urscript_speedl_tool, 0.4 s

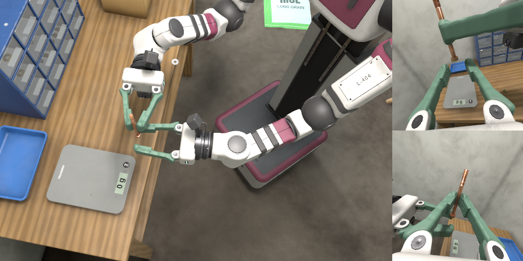R -106 652 277, -10 -3 -99, -99 0 10, 5. L -99 719 268, -99 1 10, 10 0 99, 32. Camera 1722, 3 93 37, 100 -3 0

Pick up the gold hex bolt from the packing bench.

speedl(in_tool([-0.006, 0.000, -0.001, 0.00, 0.00, 0.00]), a=5) # right
rq_move(254) # right
speedl(in_tool([0.000, 0.000, 0.000, 0.00, 0.00, 0.00]), a=5) # left
rq_move(172) # left
